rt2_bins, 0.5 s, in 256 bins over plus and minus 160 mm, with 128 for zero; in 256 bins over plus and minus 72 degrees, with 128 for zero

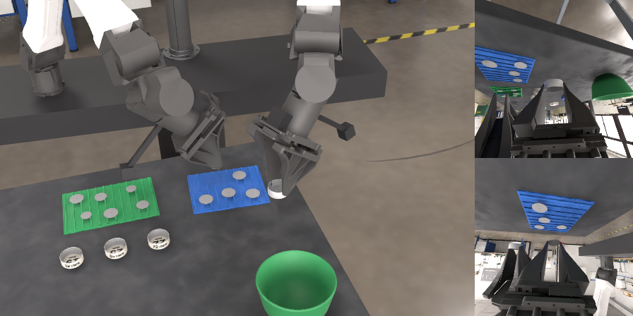R 413 16 66, -9 74 -67, -100 -9 2, 21. L 502 114 67, 31 -55 -77, 87 49 0, 34. Camera 1231 -55 675, -80 11 -59, 17 99 -4

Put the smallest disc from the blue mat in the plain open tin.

0 145 143 153 161 131 138 189 92 114 143 128 129 103 145
